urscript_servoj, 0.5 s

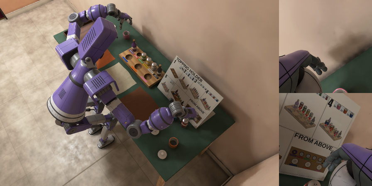R joints 42 64 39 91 54 -94 2, 436 -608 128, 0 0 -100, 92 -38 0, 64, tips 15 7 124, 24 86 125, 6 87 125, -10 40 66. L joints 128 63 -79 97 72 -72 35, 609 311 145, 0 0 -100, -100 0 0, 85, tips 15 3 124, 24 -97 126, 7 -97 125, -10 -40 66. Torso joints 278. Base. Camera -140 -892 1367, 31 42 -85, 80 -60 -1
servoj([0.7387, 1.1091, 0.6775, 1.5917, 0.9376, -1.6424, 0.0300]) # right
rq_move(84) # right
set_thumb([0.015, 0.007, 0.124]) # right
set_index([0.024, 0.086, 0.125]) # right
set_middle([0.006, 0.087, 0.125]) # right
set_ring([-0.010, 0.040, 0.066]) # right
servoj([2.2262, 1.1077, -1.3814, 1.6984, 1.2486, -1.2538, 0.6164]) # left
rq_move(29) # left
set_thumb([0.015, 0.003, 0.124]) # left
set_index([0.024, -0.097, 0.126]) # left
set_middle([0.007, -0.097, 0.125]) # left
set_ring([-0.010, -0.040, 0.066]) # left
set_torso([0.278])
set_base([0.000, 0.000, 0.0000])

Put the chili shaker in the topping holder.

servoj([0.7220, 1.0878, 0.6837, 1.5974, 0.9244, -1.6295, 0.0234]) # right
rq_move(83) # right
set_index([0.024, 0.087, 0.125]) # right
servoj([2.1130, 1.1293, -1.3865, 1.7003, 1.1865, -1.1509, 0.6253]) # left
rq_move(28) # left
set_ring([-0.010, -0.040, 0.065]) # left
set_torso([0.280])
